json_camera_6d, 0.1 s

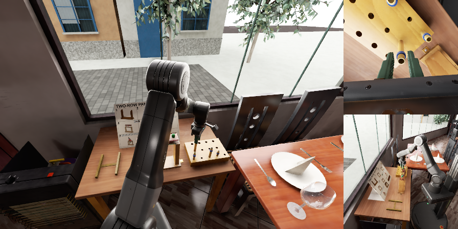R 157 156 833, 0 81 59, -54 49 -68, 25. Base. Camera 766, 0 -81 -59
{"arm": {"position": [0.157, 0.156, 0.833], "rotation": [0.844, 0.313, -0.435, -0.536, 0.494, -0.684], "gripper": 0.025}, "base": [0.000, 0.000, 0.000]}

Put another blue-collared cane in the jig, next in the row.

{"arm": {"position": [0.156, 0.158, 0.834], "rotation": [0.844, 0.314, -0.435, -0.536, 0.495, -0.684], "gripper": 0.025}, "base": [0.000, 0.000, 0.000]}
